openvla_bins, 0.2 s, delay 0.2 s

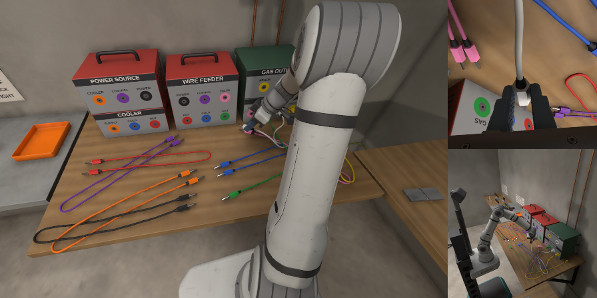R 95 -88 787, -47 45 76, -40 67 -63, 18. Base. Head -15 47. Camera 624, 0 -69 -73

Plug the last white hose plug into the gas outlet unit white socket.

165 106 130 128 155 157 0 128 128 128 128 128
